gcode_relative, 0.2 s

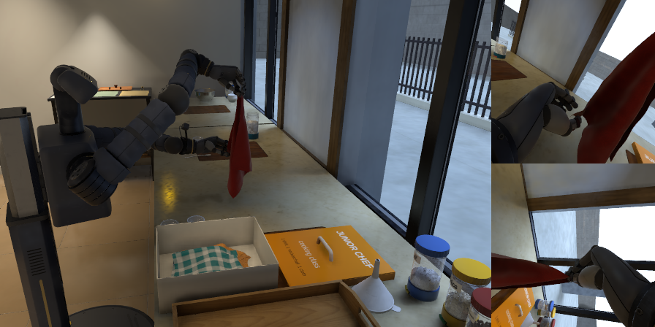R 630 -37 451, 25 -71 -66, 97 17 17, 0, tips 13 46 125, 22 51 126, 4 51 126, -12 47 122, -28 49 109. L 619 37 205, 60 -72 -35, -80 -56 -23, 18, tips 16 -33 123, 21 -64 125, 4 -67 125, -13 -68 121, -28 -70 109. Base. Camera -28 -1275 707, 45 82 -35, 88 -48 1

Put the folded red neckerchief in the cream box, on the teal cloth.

T2 G91 G1 X0.0 Y0.0 Z0.0 A0.0 B0.0 C0.0 S15.1
T2 M100 (thumb) -0.2 -3.2 0.0
T2 M100 (index) 0.0 1.9 0.5
T2 M100 (middle) 0.0 3.3 -0.1
T2 M100 (ring) 0.0 2.0 0.0
T2 M100 (little) -0.1 3.3 0.0
